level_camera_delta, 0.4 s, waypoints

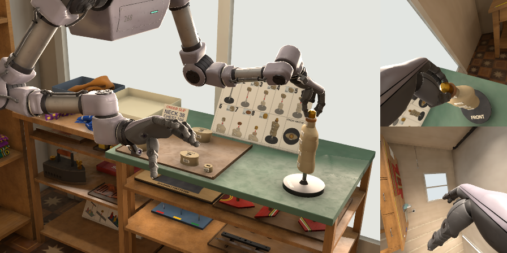R -29 495 1029, 41 32 -85, 75 -65 12, 96, tips 15 -12 123, 26 105 124, 5 106 125, -16 106 122, -40 102 103. L 425 608 1629, 0 100 1, -92 1 -40, 20, tips 15 -29 124, 22 -66 126, 5 -62 125, -11 -40 59, -27 -38 54. Base. Camera 896, 1 38 93, 100 -2 0

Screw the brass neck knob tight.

R500500500500500500500t500500500i500500500r500500500 L500500499499609501485t502484495i499510497m500507498r500499497l500499498 B500500500
